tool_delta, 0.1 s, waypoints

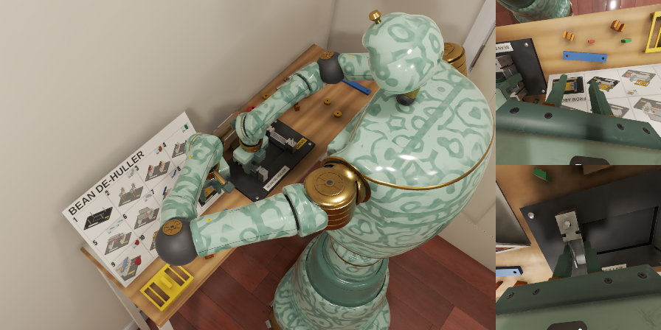R 13 1248 819, 0 100 0, 65 0 76, 22. L -101 1148 665, 1 100 -1, -87 1 -49, 40. Base. Camera 1286, 0 83 55, 100 0 0

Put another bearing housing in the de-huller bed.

R500500508499500500494 L501500500500500500500 B500500500
